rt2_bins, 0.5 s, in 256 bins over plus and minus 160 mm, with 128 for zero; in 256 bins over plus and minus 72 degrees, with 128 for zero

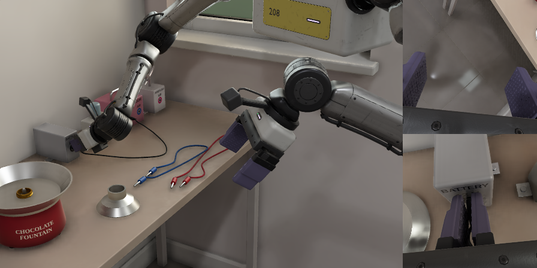R 416 -534 59, 33 -78 -53, -92 -39 0, 8. L 480 255 333, 46 -40 -79, -46 -87 18, 94. Base. Camera 1053 905 769, -55 -73 -41, -79 61 -2

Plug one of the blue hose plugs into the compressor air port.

0 127 130 131 128 128 129 192 128 128 128 128 128 128 0 128 128 128
